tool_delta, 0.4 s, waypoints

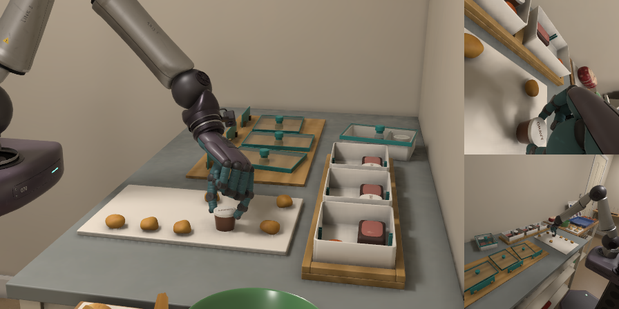R -10 425 1044, -17 94 -30, 82 -4 -58, 23, tips 15 20 124, 15 73 126, 7 43 73, -10 40 65, -21 39 58. Base. Camera 1322, 0 30 96, 100 0 0

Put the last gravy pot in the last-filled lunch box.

R496502485501500499485t501507499i501492498m500500495r500500495l500500496 B500501500
